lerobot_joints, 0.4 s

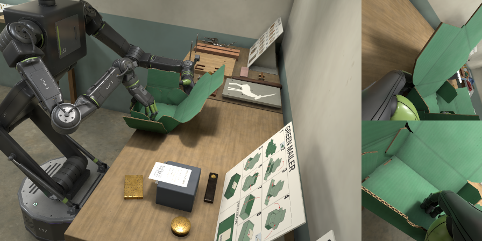R joints 47 23 -58 114 29 -100 60, 435 -45 843, -14 1 -99, 99 8 -14, 71, tips 15 3 124, 21 91 125, 4 88 125, -12 85 122, -27 84 111. L joints 42 23 -23 56 104 -75 29, 565 105 894, -38 -93 0, -83 34 45, 92, tips 16 11 123, 21 -98 126, 4 -94 126, -13 -98 123, -28 -96 107. Torso joints 382. Base. Camera 776 -1059 1507, -14 83 -54, 97 23 10
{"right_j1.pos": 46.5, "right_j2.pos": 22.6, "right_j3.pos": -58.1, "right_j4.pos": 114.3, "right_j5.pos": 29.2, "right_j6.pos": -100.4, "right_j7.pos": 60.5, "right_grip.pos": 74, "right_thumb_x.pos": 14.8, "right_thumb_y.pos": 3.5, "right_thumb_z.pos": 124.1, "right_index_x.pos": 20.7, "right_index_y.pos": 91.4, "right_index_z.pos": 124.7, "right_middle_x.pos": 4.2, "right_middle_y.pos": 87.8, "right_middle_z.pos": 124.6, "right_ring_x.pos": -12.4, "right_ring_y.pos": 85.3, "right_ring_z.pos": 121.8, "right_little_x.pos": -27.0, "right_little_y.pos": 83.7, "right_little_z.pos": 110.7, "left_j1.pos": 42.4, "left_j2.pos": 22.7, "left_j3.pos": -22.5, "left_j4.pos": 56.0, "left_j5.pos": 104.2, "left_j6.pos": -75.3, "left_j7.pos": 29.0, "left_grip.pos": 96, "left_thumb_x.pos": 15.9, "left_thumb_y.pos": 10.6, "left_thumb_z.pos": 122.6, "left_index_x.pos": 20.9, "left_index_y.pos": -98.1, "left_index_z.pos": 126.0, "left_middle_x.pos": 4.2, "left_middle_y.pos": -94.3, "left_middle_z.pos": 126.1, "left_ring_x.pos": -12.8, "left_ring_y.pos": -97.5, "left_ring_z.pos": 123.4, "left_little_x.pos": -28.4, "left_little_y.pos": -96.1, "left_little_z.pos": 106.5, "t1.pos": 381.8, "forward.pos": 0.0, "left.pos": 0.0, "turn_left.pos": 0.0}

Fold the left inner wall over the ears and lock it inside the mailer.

{"right_j1.pos": 46.0, "right_j2.pos": 22.4, "right_j3.pos": -58.2, "right_j4.pos": 112.7, "right_j5.pos": 30.6, "right_j6.pos": -100.4, "right_j7.pos": 59.9, "right_grip.pos": 73, "right_thumb_x.pos": 15.0, "right_thumb_y.pos": 5.3, "right_thumb_z.pos": 124.4, "right_index_x.pos": 21.3, "right_index_y.pos": 90.0, "right_index_z.pos": 125.7, "right_middle_x.pos": 4.0, "right_middle_y.pos": 88.8, "right_middle_z.pos": 124.8, "right_ring_x.pos": -12.5, "right_ring_y.pos": 85.1, "right_ring_z.pos": 121.7, "right_little_x.pos": -27.9, "right_little_y.pos": 86.3, "right_little_z.pos": 108.8, "left_j1.pos": 42.5, "left_j2.pos": 22.6, "left_j3.pos": -22.6, "left_j4.pos": 56.0, "left_j5.pos": 104.1, "left_j6.pos": -75.2, "left_j7.pos": 29.2, "left_grip.pos": 88, "left_thumb_x.pos": 16.4, "left_thumb_y.pos": 7.5, "left_thumb_z.pos": 123.4, "left_index_x.pos": 21.6, "left_index_y.pos": -97.8, "left_index_z.pos": 126.0, "left_middle_x.pos": -0.3, "left_middle_y.pos": -85.2, "left_middle_z.pos": 130.7, "left_ring_x.pos": -12.3, "left_ring_y.pos": -79.5, "left_ring_z.pos": 123.2, "left_little_x.pos": -27.4, "left_little_y.pos": -89.1, "left_little_z.pos": 109.5, "t1.pos": 381.4, "forward.pos": 0.1, "left.pos": 0.0, "turn_left.pos": 0.0}
